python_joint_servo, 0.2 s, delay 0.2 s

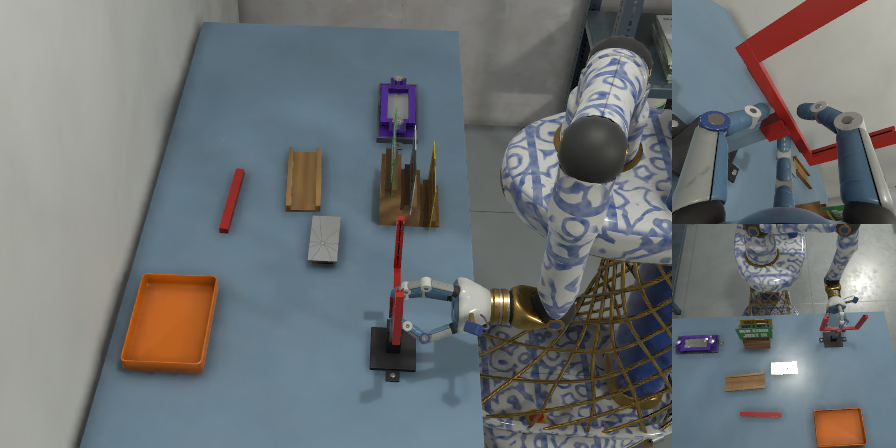R joints -72 70 1 114 72 -90 60, 416 330 130, 100 0 -2, 2 -84 55, 37, tips 0 -27 146, 22 13 146, -23 13 146. Torso joints 579. Base. Camera 469 1304 1296, 4 -70 -71, -100 -6 0
arm.servo_j([-1.252, 1.221, 0.010, 1.982, 1.251, -1.577, 1.046])
arm.gripper.move(0.037)
arm.move_thumb(0.000, -0.027, 0.146)
arm.move_index(0.022, 0.013, 0.146)
arm.move_middle(-0.023, 0.013, 0.146)
torso.move(0.579)
base.move(0.000, 0.000, 0.000)

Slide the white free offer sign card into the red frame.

arm.servo_j([-1.246, 1.031, 0.092, 2.141, 1.246, -1.505, 1.080])
arm.gripper.move(0.025)
arm.move_thumb(0.000, -0.021, 0.147)
arm.move_index(0.017, 0.010, 0.146)
arm.move_middle(-0.017, 0.010, 0.146)
